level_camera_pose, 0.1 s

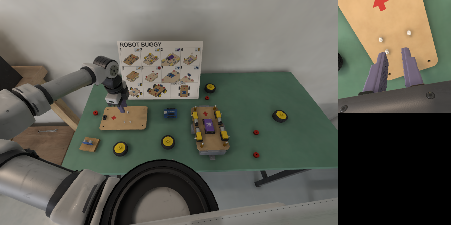R -213 535 412, 0 100 0, 14 0 99, 22. Base. Head -7 54. Camera 634, 0 81 58, 100 0 0
R447634353500600500514500599022 B500500500 E500500

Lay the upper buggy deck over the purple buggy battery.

R445634354500600500513500599022
